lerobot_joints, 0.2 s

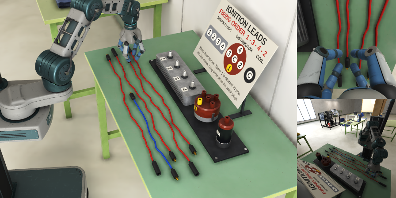R joints -16 -33 42 79 0 59 -102, 523 398 59, 0 0 -100, -88 47 0, 36, tips 0 -27 158, 28 0 158, 0 28 158, -28 0 158. Torso joints 533. Base. Camera 477 -1246 1204, 6 75 -65, 100 -8 0
{"j1.pos": -16.2, "j2.pos": -33.0, "j3.pos": 41.6, "j4.pos": 79.2, "j5.pos": 0.1, "j6.pos": 59.3, "j7.pos": -102.5, "grip.pos": 22, "thumb_x.pos": 0.0, "thumb_y.pos": -27.4, "thumb_z.pos": 157.8, "index_x.pos": 27.7, "index_y.pos": 0.0, "index_z.pos": 157.6, "middle_x.pos": 0.0, "middle_y.pos": 27.7, "middle_z.pos": 157.6, "ring_x.pos": -27.7, "ring_y.pos": 0.0, "ring_z.pos": 157.6, "t1.pos": 532.8, "forward.pos": 0.0, "left.pos": 0.0, "turn_left.pos": 0.0}

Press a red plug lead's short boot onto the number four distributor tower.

{"j1.pos": -15.7, "j2.pos": -33.8, "j3.pos": 43.1, "j4.pos": 81.3, "j5.pos": 0.1, "j6.pos": 55.8, "j7.pos": -102.2, "grip.pos": 18, "thumb_x.pos": 0.0, "thumb_y.pos": -23.4, "thumb_z.pos": 155.8, "index_x.pos": 22.7, "index_y.pos": 0.0, "index_z.pos": 155.6, "middle_x.pos": 0.0, "middle_y.pos": 22.7, "middle_z.pos": 155.6, "ring_x.pos": -22.7, "ring_y.pos": 0.0, "ring_z.pos": 155.6, "t1.pos": 532.7, "forward.pos": 0.0, "left.pos": 0.0, "turn_left.pos": 0.0}
